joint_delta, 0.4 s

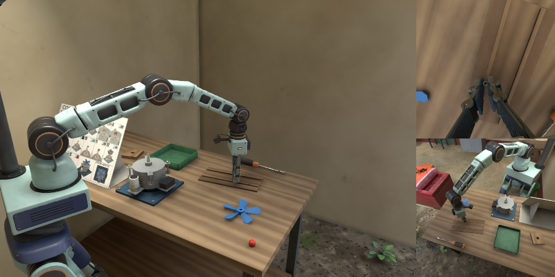R joints 7 68 0 50 0 62 20, 696 -82 36, 0 0 -100, 45 89 0, 9. Torso joints 393. Base. Camera -111 -1040 742, 52 76 -39, 82 -57 0

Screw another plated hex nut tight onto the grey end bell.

R502466506536493498469498
